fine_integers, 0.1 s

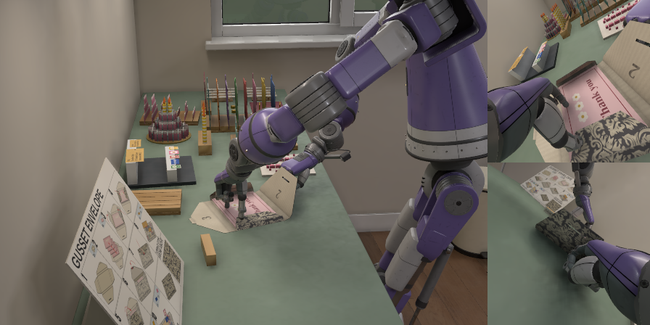R 337 -22 -11, 23 24 -94, 65 68 34, 0, tips 33 78 94, 29 109 122, 5 40 64, -10 38 59. L 453 144 23, -2 3 -100, -67 74 3, 40, tips 16 -10 124, 15 -87 125, 6 -44 74, -10 -40 66. Base. Camera 104 1533 730, 21 -90 -37, -97 -22 -1
33671,-2188,-1128,11125,27600,4819,0,3304,7841,9418,2871,10890,12191,517,3970,6429,-974,3799,5903,45296,14418,2266,11252,-29202,-507,4008,1551,-998,12441,1537,-8656,12517,616,-4358,7439,-990,-4020,6604,0,0,0

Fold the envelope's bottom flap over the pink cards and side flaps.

34222,-1898,-1416,11143,27587,4794,0,3304,7841,9496,2865,11119,12085,520,3972,6422,-973,3805,5905,44939,14769,1296,11230,-29162,-686,3599,1550,-1136,12539,1587,-8262,12595,618,-4365,7469,-993,-4022,6640,1,1,1
